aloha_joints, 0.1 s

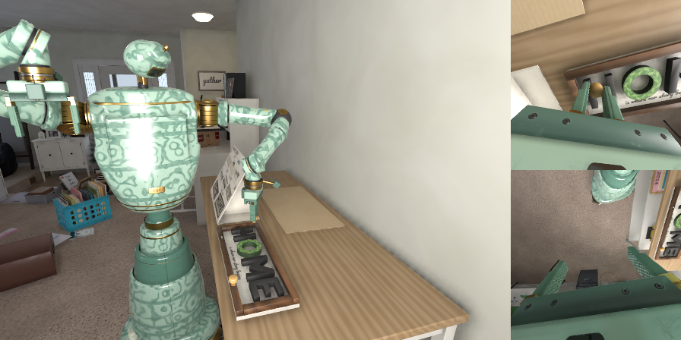R joints 126 58 -84 123 -110 137 -161, 330 -245 459, 0 -1 -100, 0 100 -1, 110. L joints 87 72 -116 124 -134 76 89, 329 331 91, -1 1 -100, 79 -61 -1, 24. Torso joints 369. Base. Camera 1157 -35 548, -87 39 -29, 41 91 -1
[1.514, 1.251, -2.026, 2.158, -2.347, 1.325, 1.554, 0.22, 2.205, 1.015, -1.469, 2.145, -1.913, 2.384, -2.811, 1.00, 0.369, 0.000, 0.000, 0.000]

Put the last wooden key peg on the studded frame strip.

[1.455, 1.083, -1.961, 2.204, -2.420, 1.401, 1.934, 0.01, 2.207, 1.016, -1.468, 2.144, -1.912, 2.385, -2.813, 1.00, 0.369, 0.000, 0.000, 0.000]
